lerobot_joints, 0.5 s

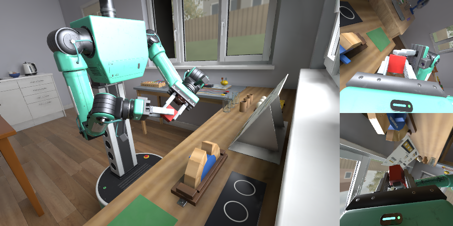R joints 0 -1 13 124 61 -77 -82, 533 -171 223, 63 74 -26, -73 44 -51, 42. L joints 32 3 -40 95 -110 68 5, 534 -167 224, -3 -91 -41, -66 -29 69, 39. Torso joints 650. Base. Camera 867 -570 430, -59 72 -37, 79 61 -8
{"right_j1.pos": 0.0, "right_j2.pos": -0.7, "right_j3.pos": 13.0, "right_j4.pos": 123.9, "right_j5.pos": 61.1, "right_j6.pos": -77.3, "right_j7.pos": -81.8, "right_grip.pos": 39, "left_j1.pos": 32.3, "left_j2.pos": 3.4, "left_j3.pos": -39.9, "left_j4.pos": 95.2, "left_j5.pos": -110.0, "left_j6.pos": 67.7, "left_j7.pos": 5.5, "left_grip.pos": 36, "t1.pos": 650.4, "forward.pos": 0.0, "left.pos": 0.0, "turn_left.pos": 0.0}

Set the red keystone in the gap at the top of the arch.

{"right_j1.pos": -0.5, "right_j2.pos": -0.1, "right_j3.pos": 13.9, "right_j4.pos": 124.6, "right_j5.pos": 62.2, "right_j6.pos": -77.7, "right_j7.pos": -81.5, "right_grip.pos": 55, "left_j1.pos": 32.4, "left_j2.pos": 3.7, "left_j3.pos": -39.7, "left_j4.pos": 95.6, "left_j5.pos": -109.7, "left_j6.pos": 68.0, "left_j7.pos": 5.7, "left_grip.pos": 1, "t1.pos": 650.4, "forward.pos": 0.0, "left.pos": 0.0, "turn_left.pos": 0.0}
